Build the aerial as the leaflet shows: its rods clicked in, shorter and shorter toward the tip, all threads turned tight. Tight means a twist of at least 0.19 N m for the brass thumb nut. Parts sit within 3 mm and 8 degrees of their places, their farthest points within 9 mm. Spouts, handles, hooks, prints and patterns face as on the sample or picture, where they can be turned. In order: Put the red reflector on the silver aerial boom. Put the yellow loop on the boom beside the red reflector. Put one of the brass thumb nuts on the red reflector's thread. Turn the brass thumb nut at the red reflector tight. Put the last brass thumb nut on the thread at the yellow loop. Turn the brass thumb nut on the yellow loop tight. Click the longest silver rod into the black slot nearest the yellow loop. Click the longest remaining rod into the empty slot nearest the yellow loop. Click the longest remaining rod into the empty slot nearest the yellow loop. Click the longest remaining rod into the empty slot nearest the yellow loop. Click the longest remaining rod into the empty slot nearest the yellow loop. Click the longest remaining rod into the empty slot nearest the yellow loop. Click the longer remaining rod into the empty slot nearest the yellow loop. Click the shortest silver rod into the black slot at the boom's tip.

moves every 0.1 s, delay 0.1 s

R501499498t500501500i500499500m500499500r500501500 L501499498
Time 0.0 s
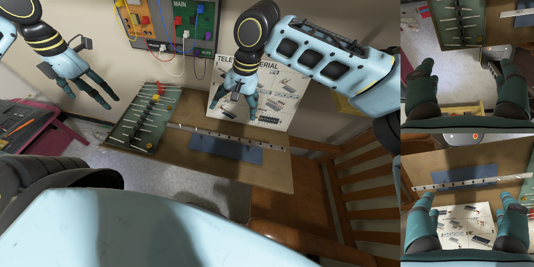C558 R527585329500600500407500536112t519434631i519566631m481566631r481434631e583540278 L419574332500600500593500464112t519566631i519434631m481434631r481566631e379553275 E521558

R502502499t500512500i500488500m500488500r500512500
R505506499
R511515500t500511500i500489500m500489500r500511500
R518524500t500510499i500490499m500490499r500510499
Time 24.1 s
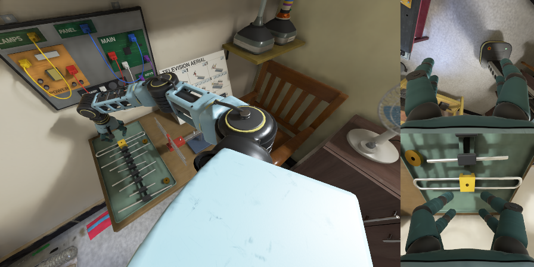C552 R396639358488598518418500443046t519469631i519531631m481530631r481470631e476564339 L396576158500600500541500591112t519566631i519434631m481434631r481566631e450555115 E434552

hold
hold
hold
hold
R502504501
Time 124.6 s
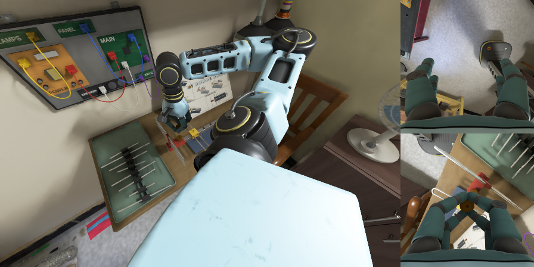C552 R481602340500600499409501542000t519495630i519506630m481506631r481494631e556539345 L396576158500600500541500591112t519566631i519434631m481434631r481566631e449554115 E434552

R528529537501536500500
R525533533501533500500
R520535525501526500500
R515535518501519500500
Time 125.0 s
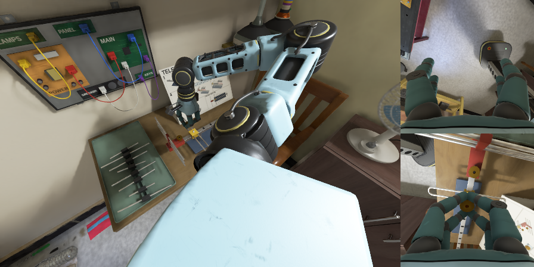C552 R489611352500600499432501573000t519495630i519506630m481506631r481494631e561535339 L396576158500600500541500591112t519566631i519434631m481434631r481566631e449554115 E434552

R510529511501512500500
R506521506
R503512502
R502506500
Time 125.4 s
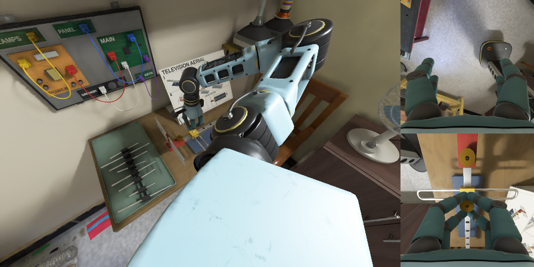C552 R492620356500600500443500582000t519495630i519506630m481506631r481494631e561535340 L396576158500600500541500591112t519566631i519434631m481434631r481566631e449554115 E434552

hold
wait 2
R500500500
R500501500
R499503500
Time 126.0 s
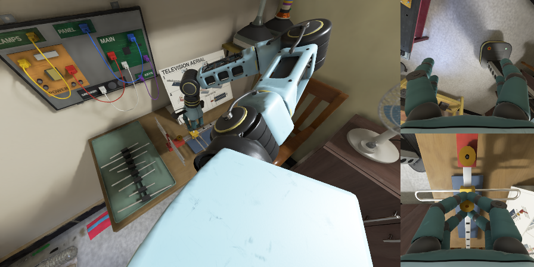C552 R492621356500600500443500582000t519495630i519506630m481506631r481494631e560535340 L396576158500600500541500591112t519566631i519434631m481434631r481566631e449554115 E434552

R499505500
R500506500
R500507500
R501507500
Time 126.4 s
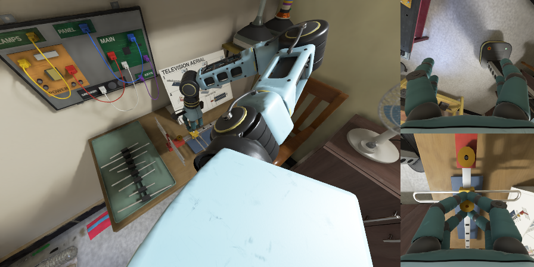C552 R492623356500600500443500582000t519495630i519506630m481506631r481494631e560535341 L396576158500600500541500591112t519566631i519434631m481434631r481566631e449554115 E434552

R501507499
R501507499
R501506499
R500506500
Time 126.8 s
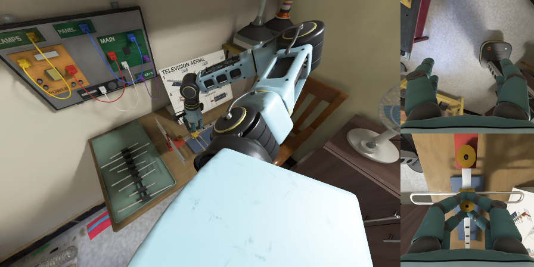C552 R492625356500600500443500582000t519495630i519506630m481506631r481494631e559536341 L396576158500600500541500591112t519566631i519434631m481434631r481566631e449554115 E434552

R500505500
R500504500
R501499500
R500499500
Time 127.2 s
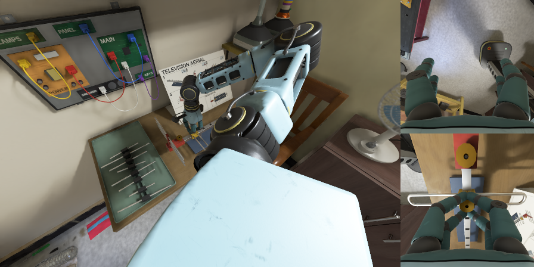C552 R492627356500600500443500582000t519495630i519506630m481506631r481494631e558536342 L396576158500600500541500591112t519566631i519434631m481434631r481566631e449554115 E434552

hold
hold
hold
hold
hold
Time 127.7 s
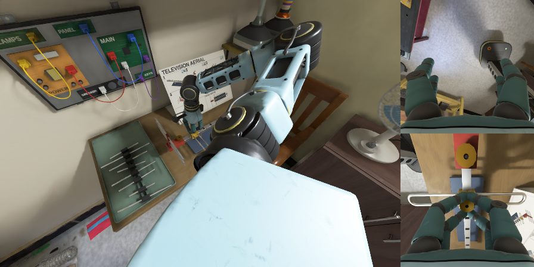C552 R492626356500600500443500582000t519495630i519506630m481506631r481494631e558536342 L396576158500600500541500591112t519566631i519434631m481434631r481566631e449554115 E434552

R500500499499500500500t500504498i500492496m500490495r500510495
Rt500494500i500504500m500503499r500497499
Rt500485501i500514501m500514500r500486500
Rt500485501i500515501m500515500r500484500
Rt500487501i500514501m500515501r500483500
